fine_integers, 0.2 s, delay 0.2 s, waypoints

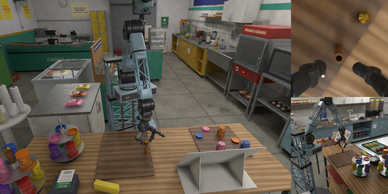R 585 -101 121, 0 0 -100, -10 100 0, 43, tips 0 -34 176, 30 125 157, 0 32 178, -30 123 158. Base. Camera 1375 -521 899, -79 42 -45, 47 88 0
58505,-10125,12102,1507,-31328,68,4346,0,-3428,17555,3034,12452,15683,0,3248,17812,-3034,12335,15828,0,0,0

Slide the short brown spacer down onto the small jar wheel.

58496,-10140,8629,2858,-31238,57,3982,0,-3296,17557,3034,12494,15740,0,2848,17763,-3034,12424,15715,12,0,8
